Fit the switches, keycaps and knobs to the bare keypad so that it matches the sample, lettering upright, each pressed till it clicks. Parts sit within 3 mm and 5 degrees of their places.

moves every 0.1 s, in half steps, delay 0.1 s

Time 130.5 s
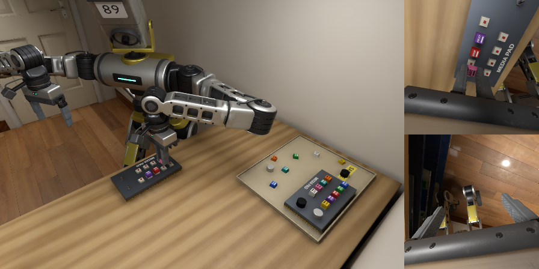C537 R377612415500600500405500532110e318576452 L461631387501600501432500574017e531591381

L456504503498506501500
L482506500
L496508498
hold
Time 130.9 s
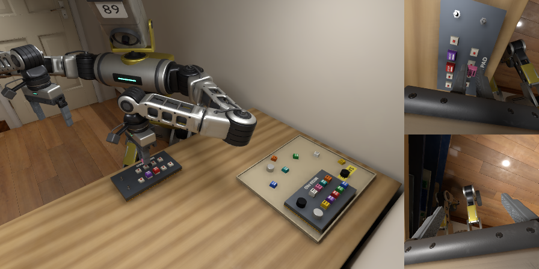C537 R377612415500600500405500532110e318576452 L455632388500600500434500575017e525592378

hold
hold
L500510500
L500518500
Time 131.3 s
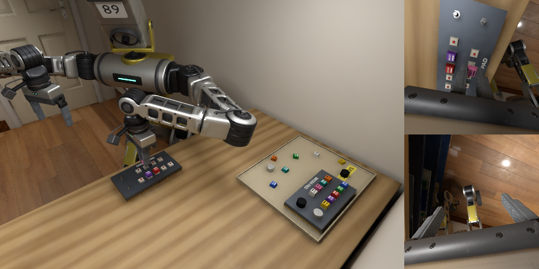C537 R377612415500600500405500532110e318576452 L455634388500600500434500575017e525593378

L500516500
L500512500
L500512500
L500510500
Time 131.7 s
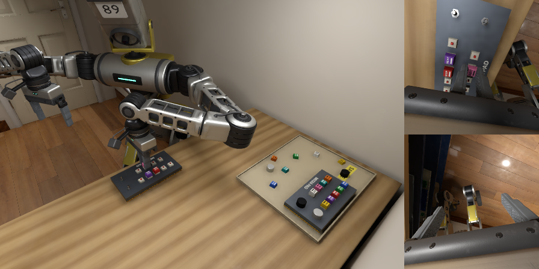C537 R377612415500600500405500532110e318576452 L455637387500600500434500575017e525594378

L500512500
L500516500
hold
hold
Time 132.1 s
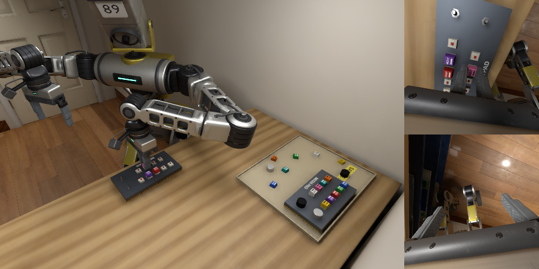C537 R377612416500600500405500532110e318576452 L455637387500600499434500575017e526594378

L498508501
L498502501501500502510
L498500501501502502507
L500498500
L500498500
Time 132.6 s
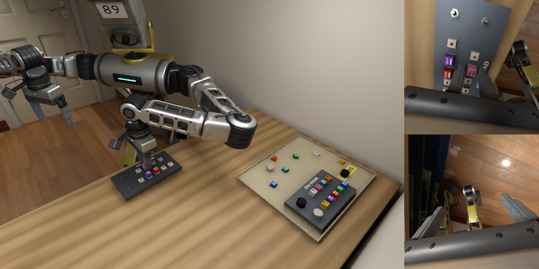C537 R377612415500600500405500532110e318577452 L455637388500600500435500576024e526594378

hold
hold
L500496500
L500484500
L503472500
